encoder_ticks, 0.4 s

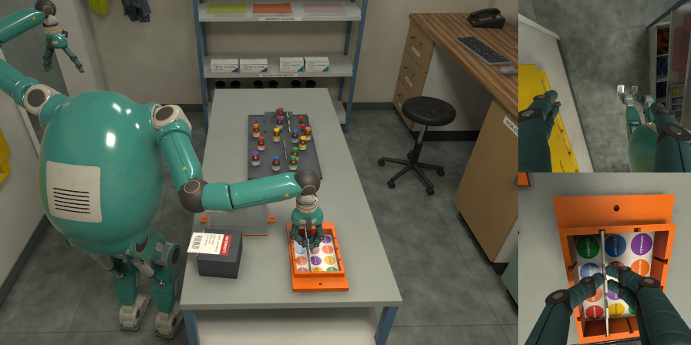R joints -51 33 83 81 78 -96 3, -180 -717 887, 2 -8 -100, 21 -97 8, 0, tips 0 -9 145, 12 8 147, -12 8 147. L joints 159 102 -105 111 -60 108 -48, 376 355 1126, 0 0 -100, 0 -100 0, 126, tips 0 75 145, 12 -74 147, -12 -74 147. Torso joints 415. Base. Camera -1007 -731 1772, 78 15 -61, 19 -98 0
1464,2425,2994,2974,2938,952,2087,0,0,-9,145,12,8,147,-12,8,147,3853,3211,849,3315,1364,3271,1498,126,0,75,145,12,-74,147,-12,-74,147,415,0,0,2048

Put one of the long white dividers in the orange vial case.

1466,2424,2992,2974,2936,953,2087,14,0,-16,145,12,15,147,-12,15,147,3853,3211,849,3315,1364,3271,1498,126,0,75,145,12,-74,147,-12,-74,147,415,0,0,2048
